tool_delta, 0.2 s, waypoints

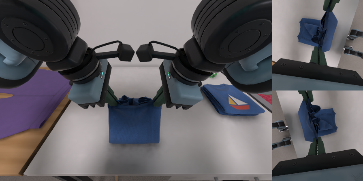R 63 214 209, -25 93 28, -1 -29 96, 4. L -67 215 211, 23 94 26, 0 27 -96, 3. Base. Head 0 40. Camera 1176, 0 64 77, 100 0 0

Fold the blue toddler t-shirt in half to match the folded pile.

R496520516508500502498 L496481515492501498498 B500500500 E500500
